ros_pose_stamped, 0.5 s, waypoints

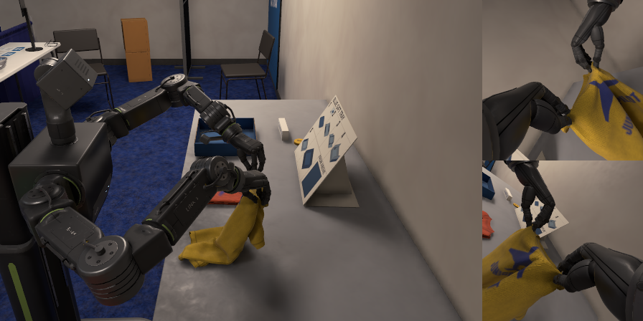R 557 -111 227, 27 19 -94, 75 57 33, 0, tips 14 35 104, 19 49 107, 4 46 106, -11 38 102, -23 40 91. L 559 27 228, 27 -21 -94, -74 58 -34, 0, tips 12 -32 104, 19 -43 106, 2 -41 106, -11 -38 102, -23 -40 92. Base. Camera 482 -1013 808, 3 89 -46, 100 -3 1
right_pose: {position: {x: 0.5567, y: -0.1111, z: 0.2273}, orientation: {x: 0.441, y: 0.881, z: 0.150, w: 0.079}}
right_gripper: {position: 0.0002}
right_thumb: {thumb_x: 0.0145, thumb_y: 0.0348, thumb_z: 0.1039}
right_index: {index_x: 0.0187, index_y: 0.0489, index_z: 0.1067}
right_middle: {middle_x: 0.0038, middle_y: 0.0463, middle_z: 0.1063}
right_ring: {ring_x: -0.0106, ring_y: 0.0384, ring_z: 0.1020}
right_little: {little_x: -0.0228, little_y: 0.0397, little_z: 0.0912}
left_pose: {position: {x: 0.5588, y: 0.0267, z: 0.2276}, orientation: {x: -0.433, y: 0.885, z: -0.156, w: 0.076}}
left_gripper: {position: 0.0000}
left_thumb: {thumb_x: 0.0124, thumb_y: -0.0320, thumb_z: 0.1041}
left_index: {index_x: 0.0191, index_y: -0.0432, index_z: 0.1059}
left_middle: {middle_x: 0.0020, middle_y: -0.0414, middle_z: 0.1060}
left_ring: {ring_x: -0.0108, ring_y: -0.0383, ring_z: 0.1024}
left_little: {little_x: -0.0228, little_y: -0.0400, little_z: 0.0919}
base: {forward: 0.0000, left: 0.0000, turn_left: 0.000}

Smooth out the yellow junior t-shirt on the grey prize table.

right_pose: {position: {x: 0.5621, y: -0.1113, z: 0.2225}, orientation: {x: 0.443, y: 0.880, z: 0.151, w: 0.081}}
right_gripper: {position: 0.0000}
right_thumb: {thumb_x: 0.0180, thumb_y: 0.0696, thumb_z: 0.0818}
right_index: {index_x: 0.0159, index_y: 0.0238, index_z: 0.0941}
right_middle: {middle_x: 0.0039, middle_y: 0.0339, middle_z: 0.0988}
right_ring: {ring_x: -0.0105, ring_y: 0.0393, ring_z: 0.1020}
right_little: {little_x: -0.0229, little_y: 0.0397, little_z: 0.0912}
left_pose: {position: {x: 0.5643, y: 0.0271, z: 0.2231}, orientation: {x: -0.438, y: 0.882, z: -0.157, w: 0.076}}
left_thumb: {thumb_x: 0.0180, thumb_y: -0.0681, thumb_z: 0.0817}
left_index: {index_x: 0.0142, index_y: -0.0181, index_z: 0.0922}
left_middle: {middle_x: 0.0042, middle_y: -0.0295, middle_z: 0.0986}
left_ring: {ring_x: -0.0108, ring_y: -0.0382, ring_z: 0.1023}
left_little: {little_x: -0.0228, little_y: -0.0405, little_z: 0.0919}
base: {forward: 0.0000, left: -0.0001, turn_left: 0.000}
